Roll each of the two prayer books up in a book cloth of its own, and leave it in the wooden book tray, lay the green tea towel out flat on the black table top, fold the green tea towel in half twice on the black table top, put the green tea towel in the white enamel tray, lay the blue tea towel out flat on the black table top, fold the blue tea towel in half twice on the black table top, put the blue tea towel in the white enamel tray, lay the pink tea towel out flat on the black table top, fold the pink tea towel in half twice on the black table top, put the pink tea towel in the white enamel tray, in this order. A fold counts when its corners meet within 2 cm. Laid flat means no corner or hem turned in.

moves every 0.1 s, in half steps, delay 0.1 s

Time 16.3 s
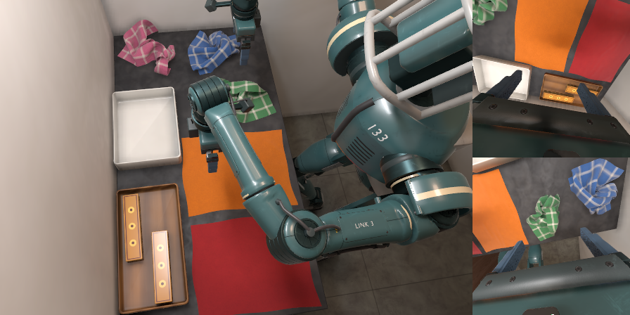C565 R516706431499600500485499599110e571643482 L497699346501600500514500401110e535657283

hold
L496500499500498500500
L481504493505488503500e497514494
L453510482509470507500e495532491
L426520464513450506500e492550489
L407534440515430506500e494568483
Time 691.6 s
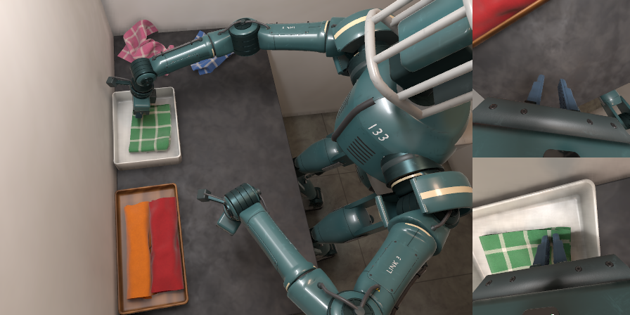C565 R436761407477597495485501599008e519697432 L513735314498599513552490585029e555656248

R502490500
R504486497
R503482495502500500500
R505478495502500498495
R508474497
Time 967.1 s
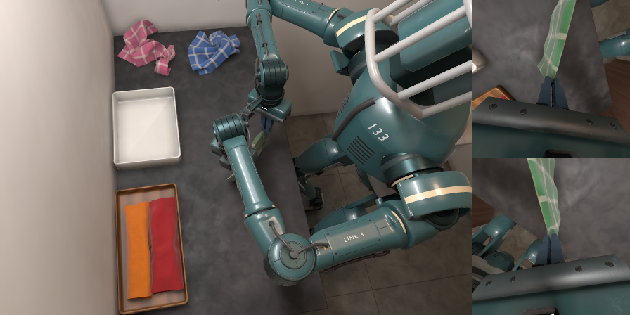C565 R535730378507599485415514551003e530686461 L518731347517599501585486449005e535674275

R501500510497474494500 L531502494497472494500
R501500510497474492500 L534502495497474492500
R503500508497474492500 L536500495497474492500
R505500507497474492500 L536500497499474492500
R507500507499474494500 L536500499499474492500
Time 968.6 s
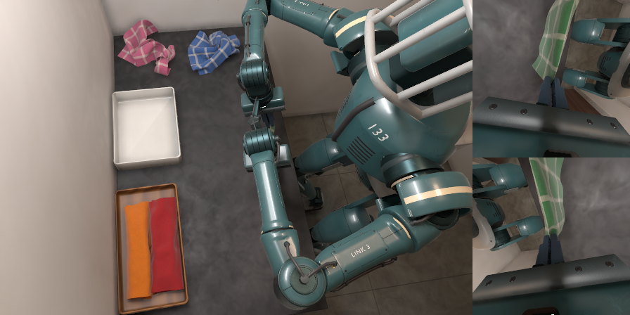C565 R539730383531595491405531496002e531688461 L542731346530595510595469505005e539675266

hold
hold
hold
hold
hold
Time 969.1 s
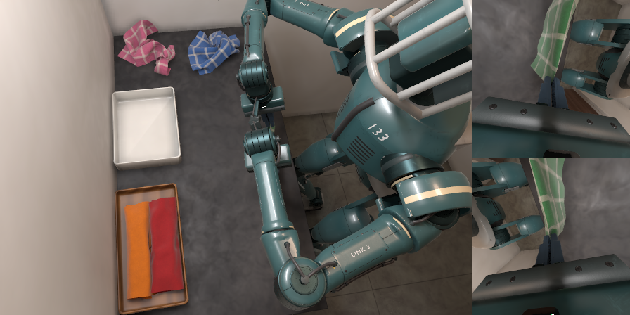C565 R539730382531595492405531496002e530688461 L542731346530595511595469505005e539675266

hold
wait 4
R510496501499500496500 L510500503502498498500
R520494501499498494500 L523500505501498496500
R527496504499496492500 L531500506501498494500
R533500506499496490500 L539500505501496492500
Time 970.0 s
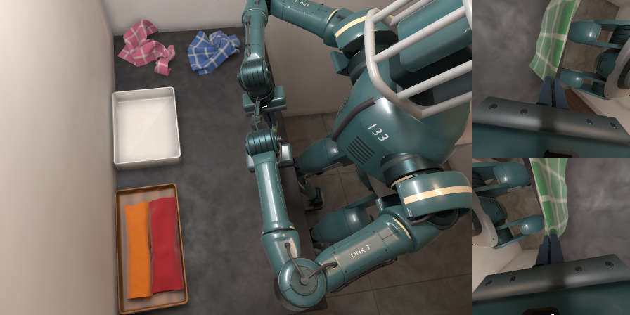C565 R542729383535593492406534494002e531688461 L546731346533594512594466505005e540676266

R539502505500496488500 L543502506501494490500
R541502506500494488500 L547502506500494488500
R543502506500494488500 L549502507500496486500
R543502506502494488500 L551502507502494486500
R543502506502494488500 L551504507502494488500
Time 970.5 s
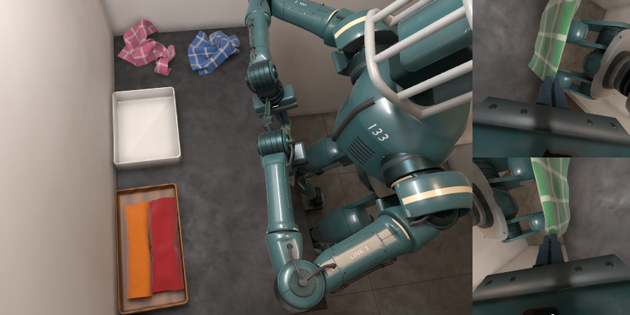C565 R552730384544590494410543491002e532691462 L557731348542590514590457509005e540679265

R541502506502496486500 L547504506502496488500
R539502507500496486500e505504503 L543504506502496488500
R535502505500496488500 L539504507500496488500
R527504504501498490500 L531504504501498490500
R521506503503498492500 L523504503501498492500
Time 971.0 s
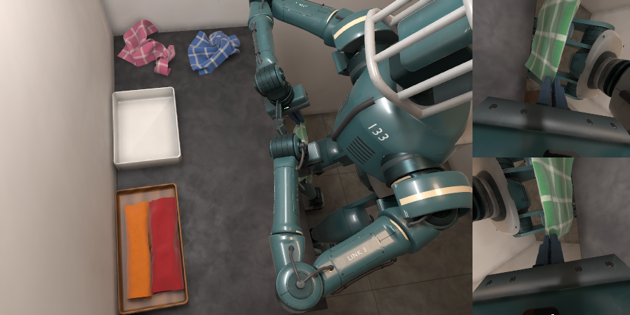C565 R563731386554584497416553488002e533693462 L569732350551584517584447512005e540683265

R516508502501498492500 L516508502501498492500
R512510502501500494500 L512512502501500492500
R510516503501500494500 L510518503501500494500
R510520501501500494500 L508522501501500496500
R508526501 L508526501501500496500
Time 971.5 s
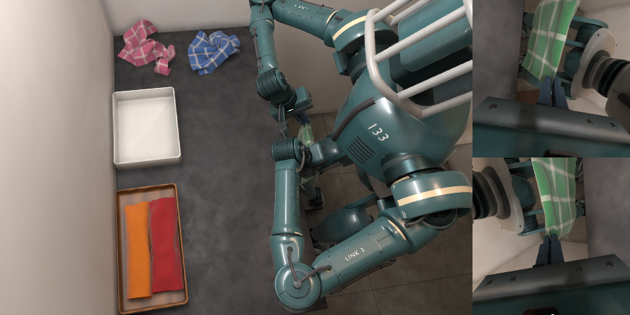C565 R567734387560580498420559488002e534696462 L573735350556581518580441513005e541687265

R508528501499500496500 L508528501501500494500
R508530501499500494500 L508530501
R506532501501500496500 L506532501501500496500
R506534501501500496500 L506534501501500496500
R506532501501500496500 L504534499499500496500e503516504
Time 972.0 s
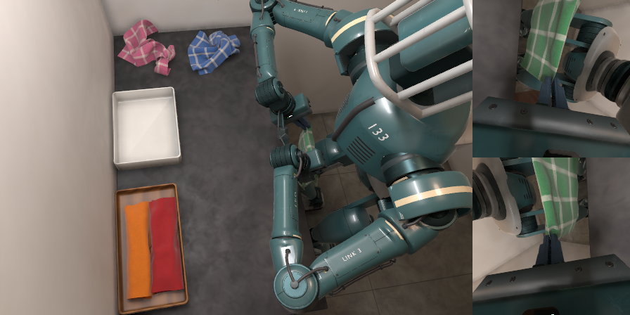C565 R569742387563578499423562488002e536700462 L575744351560578519577438512005e542694265

R504530501501500496500 L504530499499500496500e501510504
R504528499499500496500 L504526501501500496500e504516499
R502524500499500494500 L504524499501500494500e506520501
R502520500501500494500 L502520500501500494500
R498514500501500494500 L498516500501500494500
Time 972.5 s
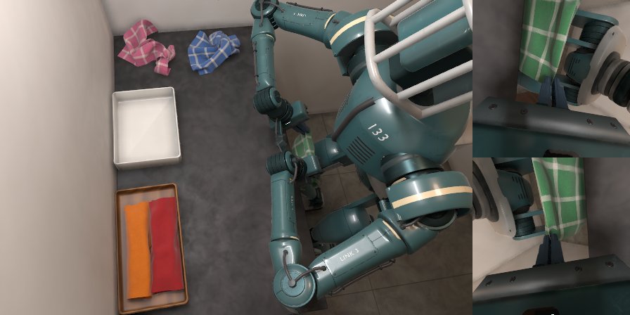C565 R570750387567574499427567489002e537704462 L576752351564574520574434511005e543698266

R494512499501500494500 L494512499501500494500
R490512499501500494500 L490510497501500492500
R486510498501500492500 L485510496501500492500
R482510498501500492500 L481510497501500492500
R479508497501500492500 L477510497501500492500
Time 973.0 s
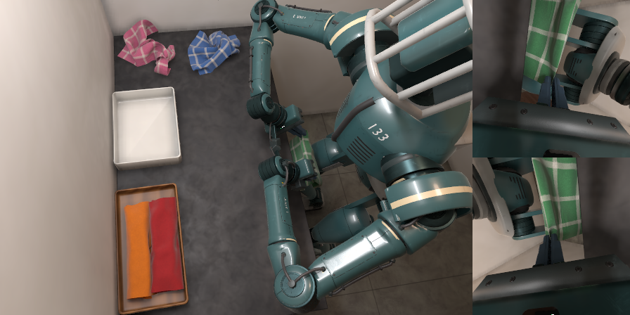C565 R567753387572570500431571489002e537706460 L574754350569570520569429511005e544701266

R475508495501500494500 L475508497501500494500
R473508496501500494500 L475506497499500496500
R473506496501500496500 L475506495499500496500
R473506498 L473506496
R473506496 L471504496500500498500
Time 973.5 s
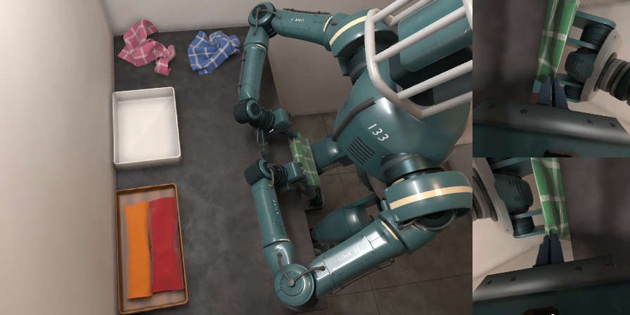C565 R560755386576565501435575490002e535707457 L567756349572566521566425510005e544702267

R471504496 L471504496
R465504495e486492488 L467504494
R461504495 L463504495
R459504494 L459504494
R457504494 L455504494
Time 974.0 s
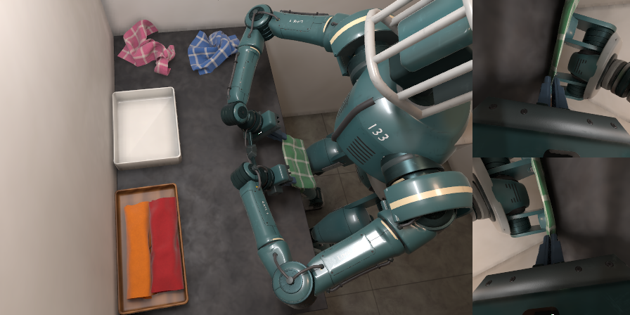C565 R551756384576565501435575490002e532706453 L558758348573566521565425510005e543702268

R453504492 L453502492
R451504493 L451502493
R451504493 L451504493
R449504493 L451504493
R449504493 L451502493
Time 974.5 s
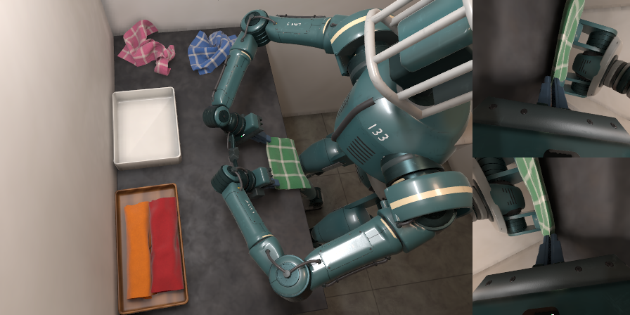C565 R538757382576565500435575490002e528706447 L544759346572566521565425510005e541701273

R449504493 L449502493
R451504493 L451504493
R451502493 L453504492
R453502494 L455502494
R457502494e483490468 L457502494
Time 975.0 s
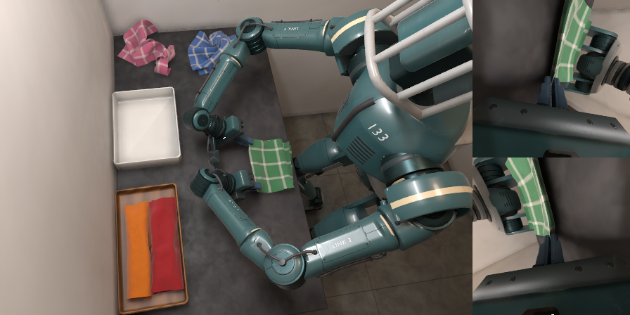C565 R524758380576565500435575490002e524706439 L531759344572566521565425510005e538701279

R459504494 L459502494
R463502495 L461502493500500500500
R467502496 L467502494
R471502496e486488474 L473500496
R477502497502500500500e487484478 L477500497
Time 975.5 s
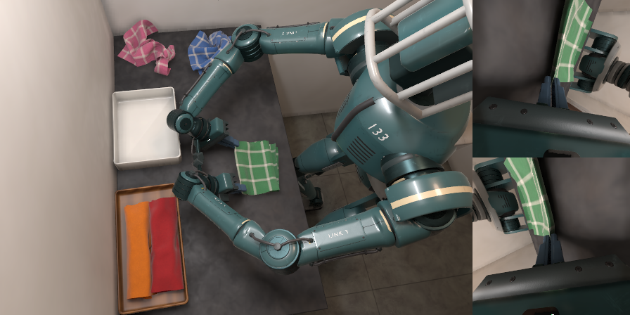C565 R514758379576565500435576490002e521703431 L521760342572566521565425510005e536700286

R482500498e492488483 L484500498
R490500499e497494490 L492502499
hold
L500500500
hold
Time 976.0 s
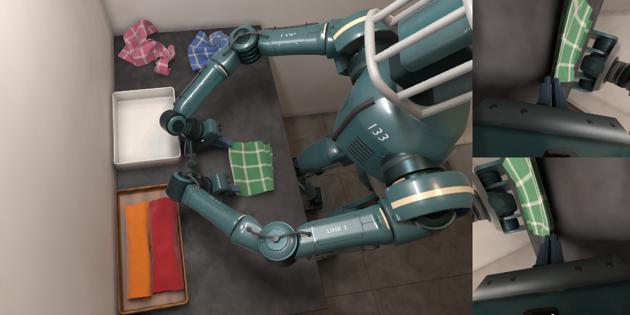C565 R511758378576565501435576490002e520702429 L517760342572566521566425510005e536700289

hold
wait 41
R500500500500500500510
R500500500500500500505
R500502500500500500503
R498502500
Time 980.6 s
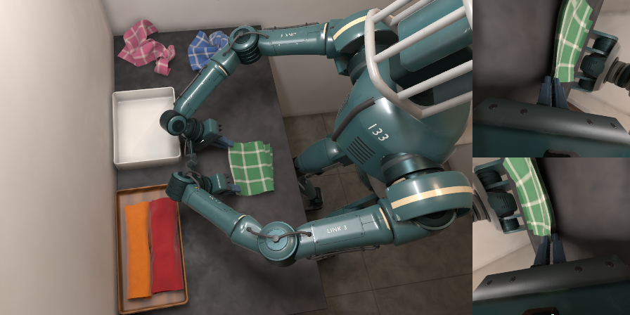C565 R511759378576565501435576490010e520702429 L517760342572566521566425510005e536700289

R498502500500500500506
hold
R498500500
R494498501498500502500
R488496502499500504503
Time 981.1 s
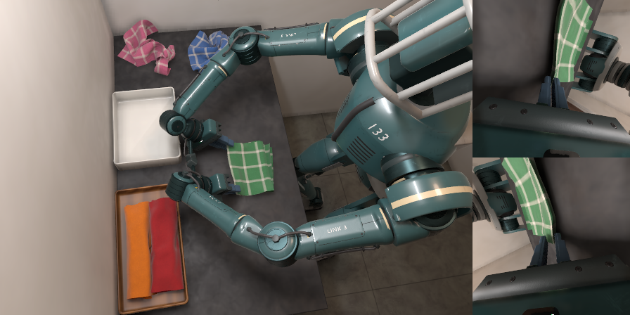C565 R510759378575566500434575490019e520702428 L517760342572566521566425510005e536700289

R484492502499500506500
R482490502497502506500
R480488505497502508500
R483486506497502510503
R487486506495502511500 L500498500
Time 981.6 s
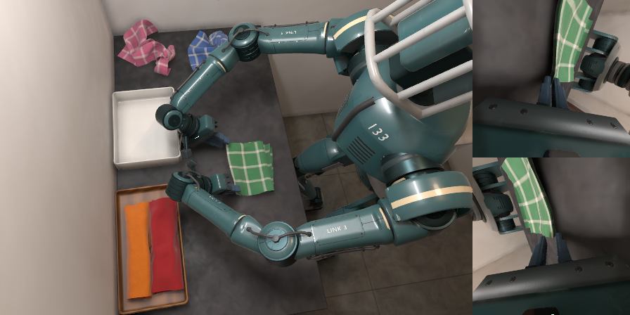C565 R506756379571571498429570489022e519699431 L517760342572566521565425510005e536700289

R491486507495502509500 L500494500498500502500
R495484509495502509500 L500488500497502506500
R497484508493504511505 L502482502497502510500
R500484512489504512500 L502478502496500513500
R500482514489504512500 L502474502496500513500
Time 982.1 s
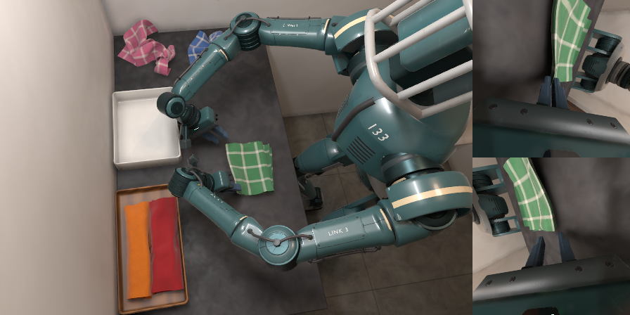C565 R504752382563577491422562487027e521696439 L518756342568571519571430512005e536696285

R500480514488504514500 L503472504496502515500
R500480514486504514505 L502468502494502517500
R500480514486504514500 L504466501494502517500
R500480514486506514503 L504466501494502517500e497458480
R500478514486506512500e522486545 L505464503493502519500e498458484
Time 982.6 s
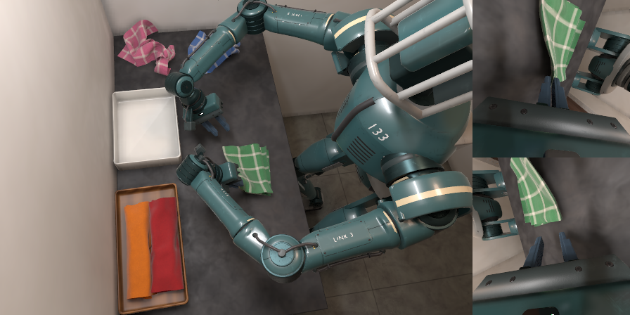C565 R504745386550583477414548484035e526693452 L519747343555583513582444514005e535688278

R500480512486504512503e524486541 L505462503493502519500
R499482510486504512500 L505462503492502517500
R501484510486506512500 L502464502492502517500
R503486508485504510500 L503466504492502515500
R503486506485504510504 L503468504492502515500
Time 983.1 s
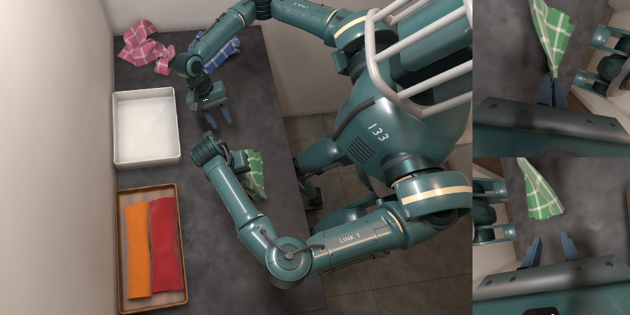C565 R504741389541584465409536482038e533691463 L520738343542591506589458516005e535678276

R503490504487504508500 L505470503494502513500
R503490504489504508500 L504472501493502511500
R504490501487504508500 L502474502493502511500
R506490501487504508505 L503474504493502511500
R506490503487504508500 L503472504493502509500
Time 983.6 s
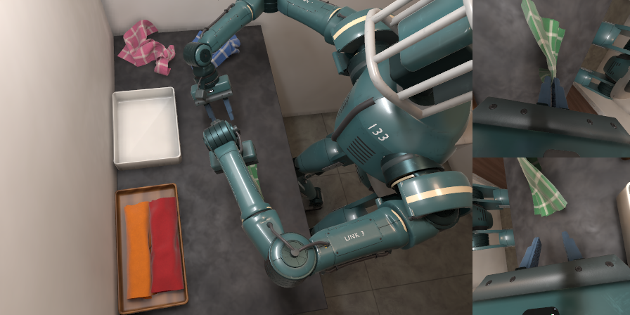C565 R506738390532582453405526481047e539691469 L521730344530595498594471517005e535671276

R506490503487502508500 L502472502491502509500
R508492503487502508500 L502474502491502509500
R508492501487504506504 L503474504491502509500
R510492501485504506500 L503472504491502509500
R510492503485504506500 L504472501491502509500
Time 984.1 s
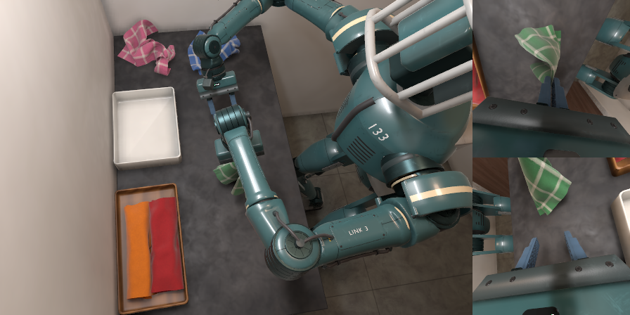C565 R508736390524577441403517481051e546690475 L522722345521597490597480517005e535664279

R508492503487504508500 L504472501489502510500
R510492503487502508503 L503474504489502508500
R510494503489502506500 L503474504491502507500
R510494503489504506500 L502474502491502507500
R510494501489504506500 L502476502491502507500
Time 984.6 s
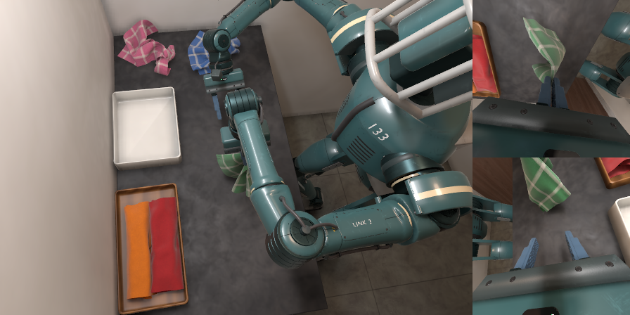C565 R510734391518572433402509483054e553689480 L522716345514597481598489516005e535657283

R508494503489502506503 L503478504491502507500
R508494503488502504500 L503478504493502507500
R508496503490502503500 L502478502493502505500
R508496501490502503500 L502480502493500505500e508468515
R506496501491502505500 L502484502493500505500e508468515
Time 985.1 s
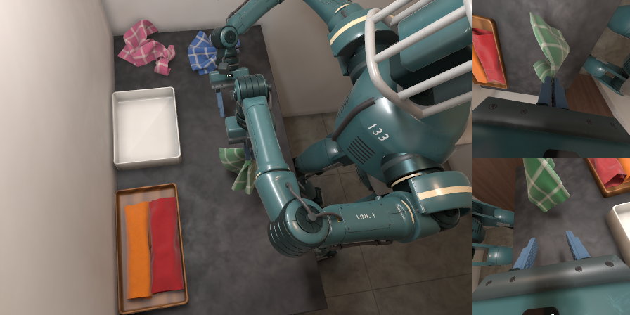C565 R513733391514566426401503484057e558688484 L523710346508596474599496516005e536651287

R506496501492502503500 L502486502495502505500e506478511
R504496501494502503503 L502488502496502503500e503486510
R504498499494500503500 L500490500496500503500e505484509
R504498501 L500492500496500503500e507482507
hold
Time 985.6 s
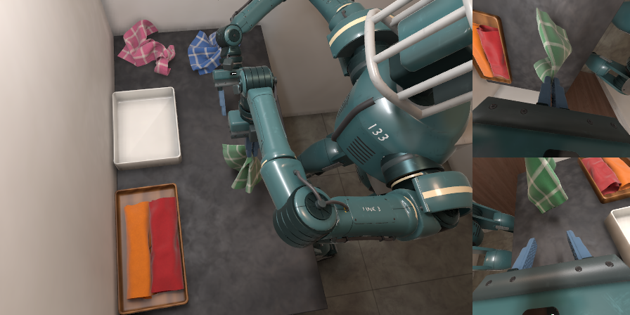C565 R514732392512562422401500485060e561687485 L523707346505595469599500515005e538646290

hold
hold
hold
hold
hold
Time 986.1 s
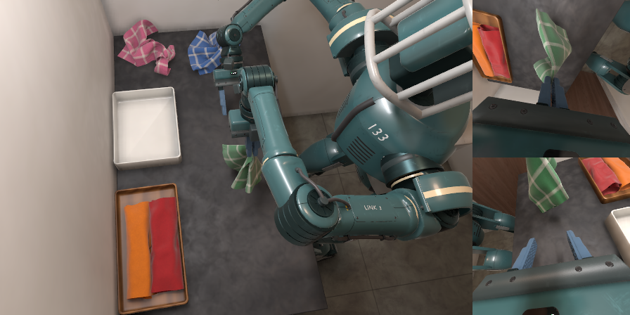C565 R514732392512562422401500485060e562687485 L523707346505595469599500515005e538645290

hold
hold
hold
hold
hold
hold
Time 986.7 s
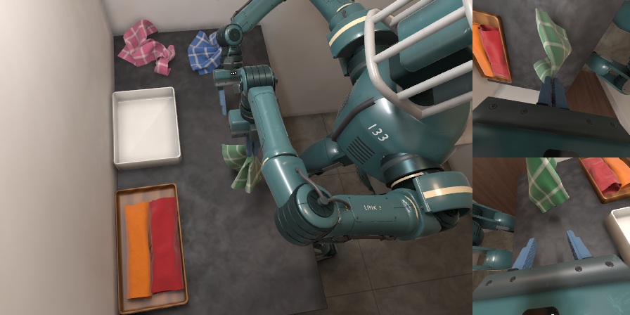C565 R514732392512562422401500485060e561687485 L523707346505595469599500515005e538645290

hold
hold
hold
hold
hold
hold
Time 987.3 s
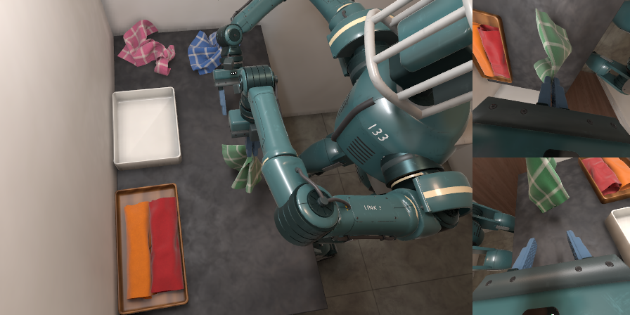C565 R514732392512562422401500485060e561687485 L523707346505595469599500515005e538645290

hold
R500500500500502500500 L500498500
R499500496498504500500 L496496501496504503500
R497500494496508503500 L494496501495508505500
R497498494496510503500 L492496501493510505500
R497498492496510503500 L490494499493510507500e508478517
R497498490494512503500 L488492500491512507500e511472519
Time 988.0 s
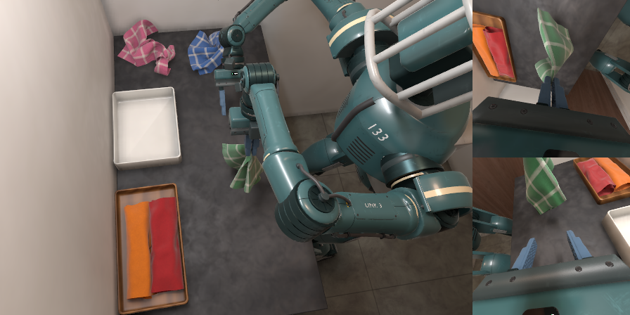C565 R513731390505560420400498492060e563686486 L521706346499593465600504508005e539643293

R497498490494512503500 L490492499491512507500e511474521
R497498490494512503500 L488492502491512507500
R496498488494514503500 L486492500489512508500
R496498488494514503500 L486490500489514508500
R494500489494514503500 L486490500489514508500e511478519
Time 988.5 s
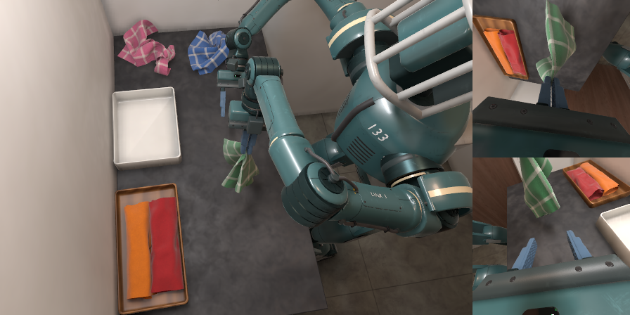C565 R513731388495556417400496503060e565685487 L518704346489590457599510497005e540638298

R494498487494514503500 L484490500489516510500e517468524
R494498487495516505500 L482488500489516510500e517472522
R496498486495516505500 L484488500487516510500
R494498487494516503500 L482488500487516510500
R494498485494516503500 L482490500487516510500
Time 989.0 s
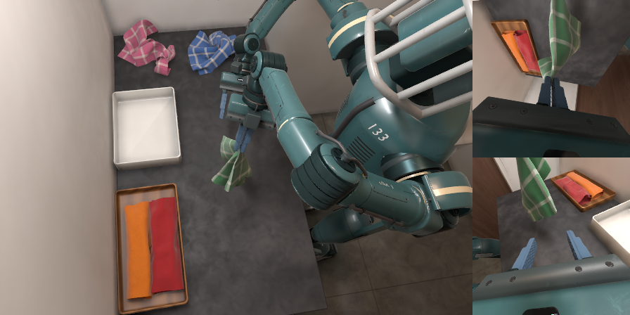C565 R511731384481551416402493518060e566685487 L514701346475583450597517481005e544632304

R494498483492518503500 L482488498487516510500
R494496483493518505500 L482488498487516510500
R496496484493516505500 L480488501487518510500
R496496484494516503500 L482488500487516510500
R496498486494516503500 L484488500489514508500
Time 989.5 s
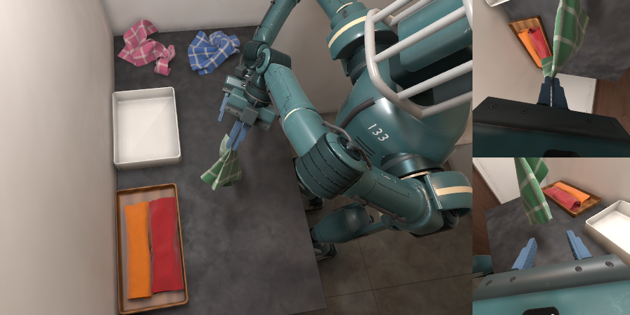C565 R509730379465544418407491535060e566686487 L508697346458573446590523462005e546630307

R496498484492514503500 L484488500489516508500
R496498482492514503500 L480488501487516510500
R494498483492518503500 L480488501487518512500
R492498485495520505500 L480488501487518512495
R492496485493520505500 L480488499485518510500
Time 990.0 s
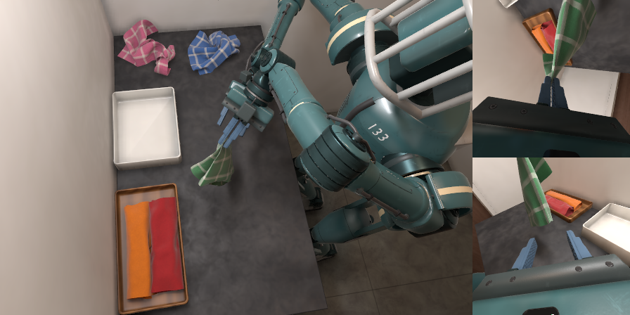C565 R508730375453538421413491548060e567697485 L503695346445563446581525447005e548628309

R492496485493520505500 L480488499485518510500
R492496483493520505500 L480488501485518510500
R492496483493518505500e518572471 L480486501487518510500
R494498483492518503500e520570467 L480486501487518512500
R494498483492518503500 L480486499486518512500
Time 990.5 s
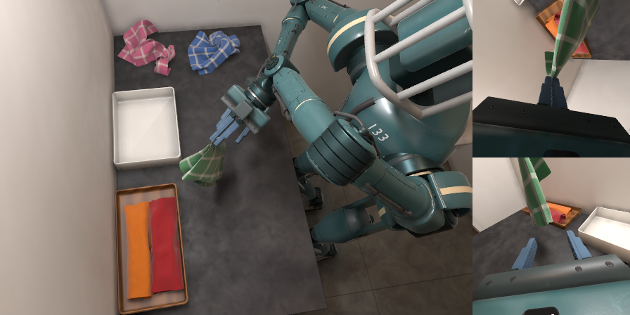C565 R506729370436530429424492565060e571715478 L497691346429549449567524430003e549626310

R494496483493518505500 L480488499485518510500e499500494
R494496485495518505500 L482488500487518510500e497502490
R494496485495518505500 L482488498487518510500
R494498485493518505500 L482488500487518510500
R494498485492516503500 L482488500487516510500
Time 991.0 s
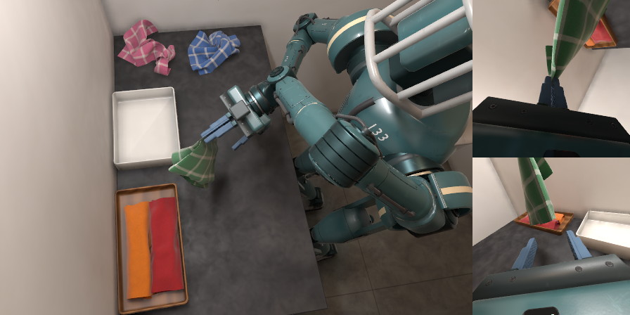C565 R504728366424522439437493577060e577731466 L492688345417536457552519417003e550625309

R496498482494516503500 L482490500487516510500
R496498484494516503500 L484490500487516510500
R496498486493516505500 L484490500487516510500
R494498487493516505500 L486490500489516510500
R494498487494514503500 L486490500489516508500
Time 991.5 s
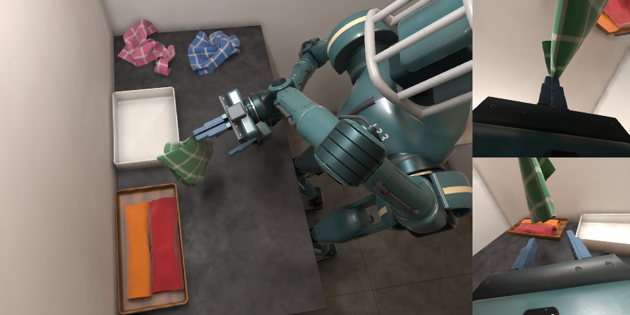C565 R503727362415516450449497586060e584743452 L487685345409523466537513408003e551623308

R496496488494514503500 L486490500489514508500
R497496490494514503500 L486492500489514508500
R497498490496514503500 L488492500489514510500
R497498490496512503500 L490494499491512507500
R497498490494512503500 L492494501491512507500
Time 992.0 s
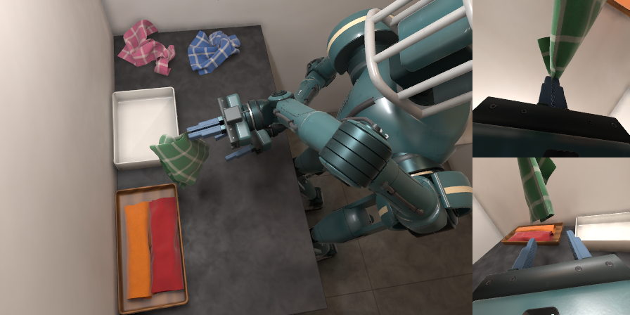C565 R502727360409512460460499591060e590749440 L484683345404515476525507403003e553622307

R497500492494512503500 L492494501491510507500
R499498494496510503500 L494496501493510505500
R499498494496508503500 L494498501493510505500
R499500496496508503500 L496498499495508505500
R500500498 L498498500
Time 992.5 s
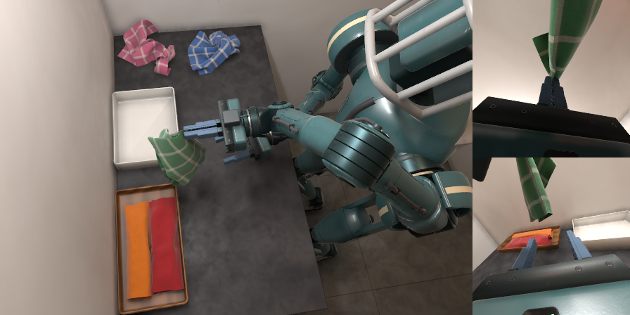C565 R501727358405509468469502595060e595751431 L482682345402508484516500401003e553621306

hold
hold
hold
hold
hold
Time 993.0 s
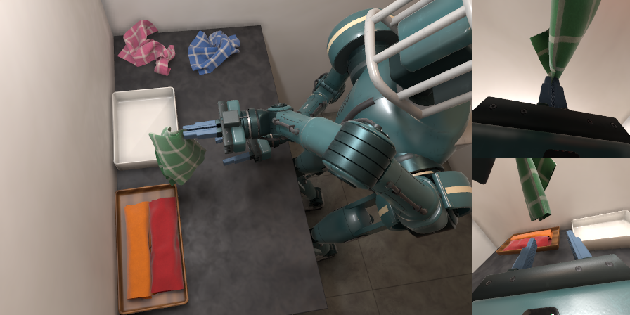C565 R501727358405508470470503595060e595751430 L482681345401507485515500401003e553621306

hold
hold
hold
hold
hold
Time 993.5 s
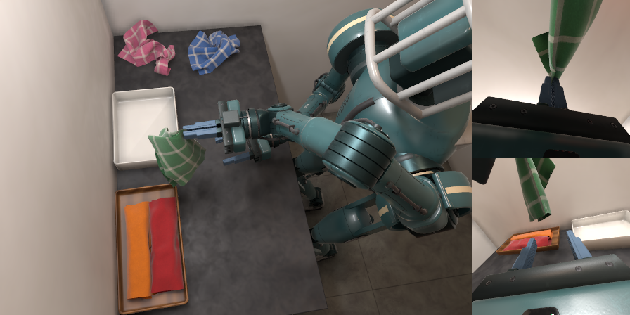C565 R501727358405508470470503595060e595751430 L482682345401507485515500401003e553621306

hold
hold
hold
hold
hold
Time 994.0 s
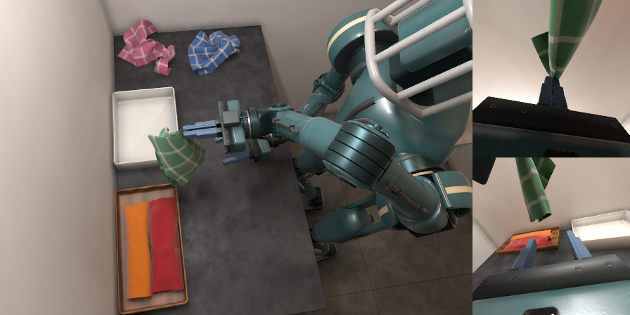C565 R501727358405508470470503595060e595751430 L482682345401507485515500401003e553621306

hold
hold
hold
hold
hold
R498498500500496502500
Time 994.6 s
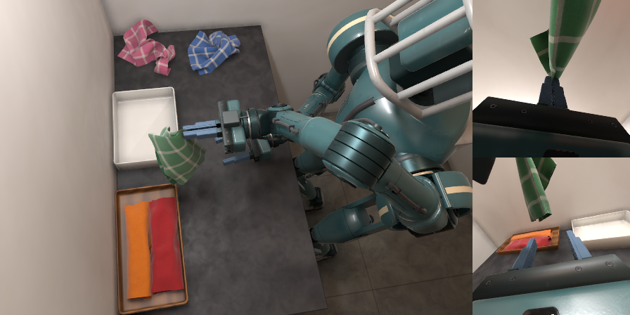C565 R501727358405508470470503595060e595751430 L482682345401507485515500401003e553621306

R498496498498492502500
R496494501497490505500 L500500500500500498500
R496492501497488505500
R494492499497488505500 L500500500500500498500
R494490499495488507500e478490531
